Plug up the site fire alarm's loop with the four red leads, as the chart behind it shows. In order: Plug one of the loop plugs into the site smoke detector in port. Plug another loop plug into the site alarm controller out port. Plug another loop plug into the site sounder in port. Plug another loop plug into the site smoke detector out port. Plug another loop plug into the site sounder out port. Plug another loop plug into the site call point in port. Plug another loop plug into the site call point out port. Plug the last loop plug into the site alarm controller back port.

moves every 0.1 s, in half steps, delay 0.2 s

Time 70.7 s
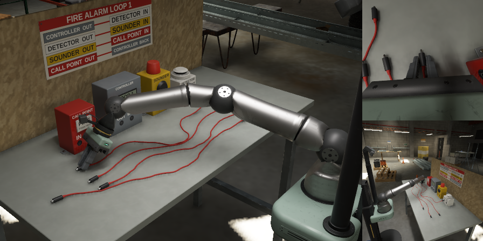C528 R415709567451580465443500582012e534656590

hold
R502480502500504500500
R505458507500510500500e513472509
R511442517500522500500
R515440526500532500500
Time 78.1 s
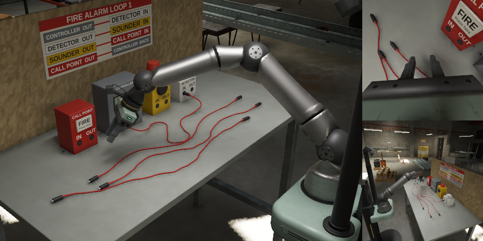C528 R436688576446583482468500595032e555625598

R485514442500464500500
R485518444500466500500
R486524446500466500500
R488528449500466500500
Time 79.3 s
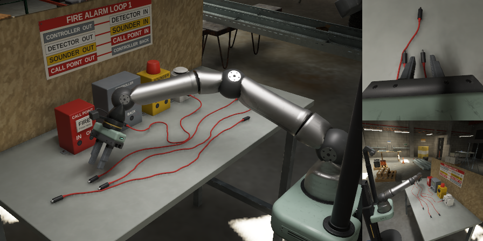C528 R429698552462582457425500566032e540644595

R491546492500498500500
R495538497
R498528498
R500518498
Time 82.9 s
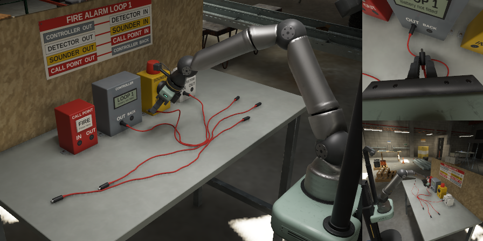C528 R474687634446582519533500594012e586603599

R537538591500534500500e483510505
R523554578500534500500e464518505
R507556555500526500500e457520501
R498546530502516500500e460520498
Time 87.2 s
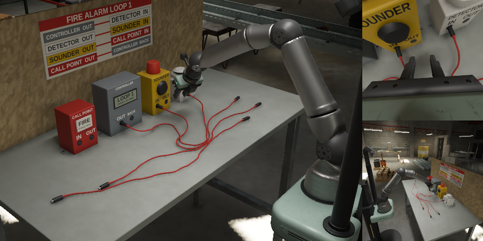C528 R501689671473582551588500548032e581601592

R568498538500534500500
R570498539500534500500
R569498541500534500500
R567500540500534498500
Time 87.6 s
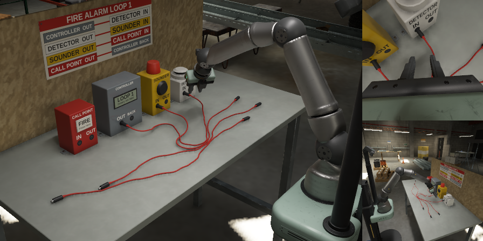C528 R516688680487582556597501523032e582599590

R569504541500534498500
R570506539500536500500
R568506538500536500500
R566508538500534500500
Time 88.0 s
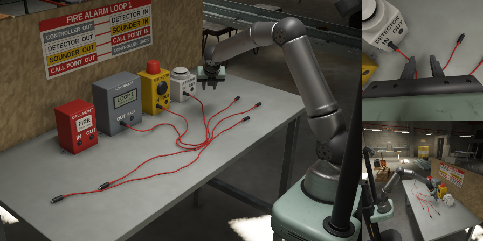C528 R532688688502582557600500496032e582600592

R568512538500534500500
R568516538500534500500
R564524535500534498500
R561528533500534498500
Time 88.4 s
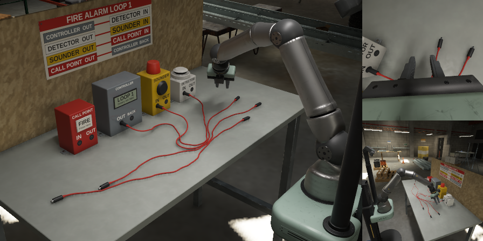C528 R547690697517582555595501470032e580604596

R546532524500526500500e494522529
R529528516500516500500
R515516507500508500500
hold
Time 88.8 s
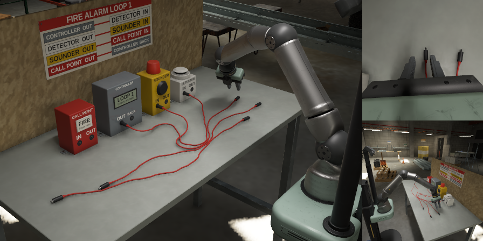C528 R558697703529582550586500450032e579608602

hold
hold
R501522504500502500500
R504542509
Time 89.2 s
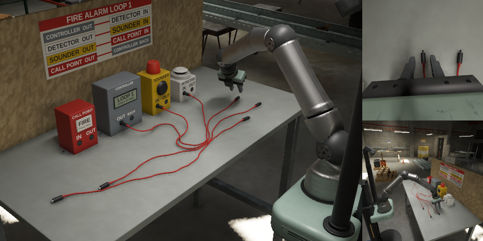C528 R560698703530582549585500448032e578609603

R504546509500502500500
R505538505500502500500
R504528501
R502518500
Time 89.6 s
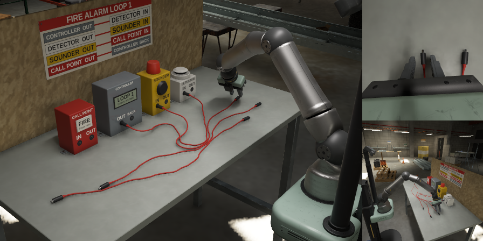C528 R560706705531582548584500446032e576613606

hold
hold
R500500500500500500468
hold
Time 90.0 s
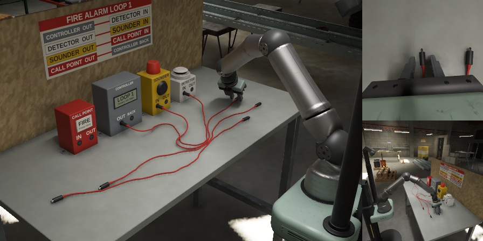C528 R561709705531582548584500446032e575614607

hold
hold
hold
hold
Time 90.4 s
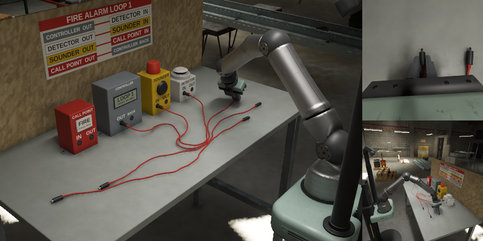C528 R561709705531582548584500446012e575614607

R498484500500496500500
R494466501500490500500
R492456500500480500500
R488456500500470500500
R484456499500466500500
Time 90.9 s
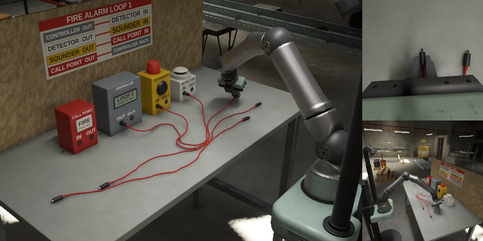C528 R559702705525582551590500456012e578610604

R482458500500466500500
R478460500500466500500
R474460497500466500500
R466466495500464500500
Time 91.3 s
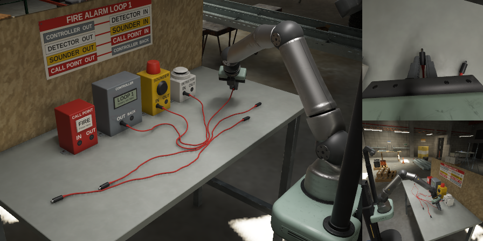C528 R555694705513582556598500478012e585604601

R460472494500464502500
R458478494500466502500
R456484493500466500500
R453492492500466500500
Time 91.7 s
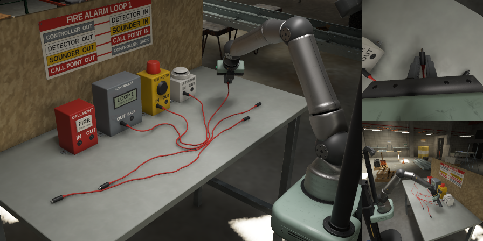C528 R547687704497582557600500505012e591601600

R451500492500466500500
R451506492500466500500
R451510492500464500500
R454516495500464502500
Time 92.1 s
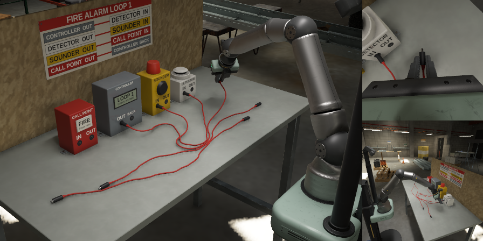C528 R536687702483582555595500531012e594602603

R458520498500466502500
R460526498500466500500e526528544
R464532499500466500500e527534548
R471536504500466502500
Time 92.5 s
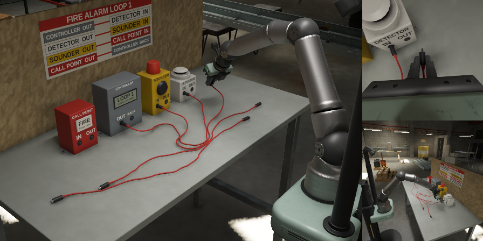C528 R527691701469582548584499555012e599607610

R475536503500466502500
R483532505500474500500
R489526504500484500500
R493516503500492500500
